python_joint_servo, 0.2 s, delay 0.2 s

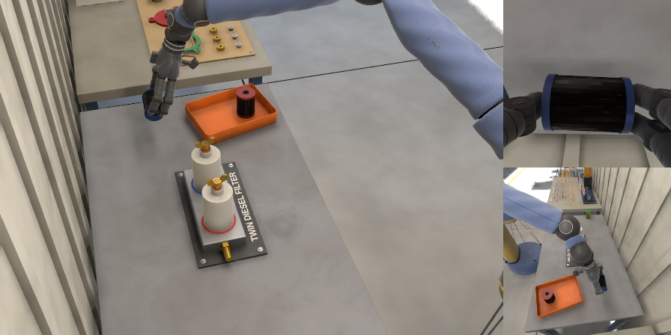R joints -22 117 -17 63 -36 38 17, 643 -1083 93, 35 -9 -93, 26 96 1, 75, tips 0 -49 177, 15 49 178, -15 49 178. Torso joints 534. Base. Camera 1035 263 1164, -33 -63 -70, -89 46 1
arm.servo_j([-0.379, 2.050, -0.295, 1.097, -0.633, 0.657, 0.296])
arm.gripper.move(0.075)
arm.move_thumb(0.000, -0.049, 0.177)
arm.move_index(0.015, 0.049, 0.178)
arm.move_middle(-0.015, 0.049, 0.178)
torso.move(0.534)
base.move(0.000, 0.000, 0.000)

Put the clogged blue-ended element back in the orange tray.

arm.servo_j([-0.347, 2.145, -0.457, 1.139, -0.716, 0.819, 0.150])
arm.gripper.move(0.060)
arm.move_thumb(0.000, -0.033, 0.175)
arm.move_index(0.015, 0.037, 0.177)
arm.move_middle(-0.015, 0.037, 0.177)
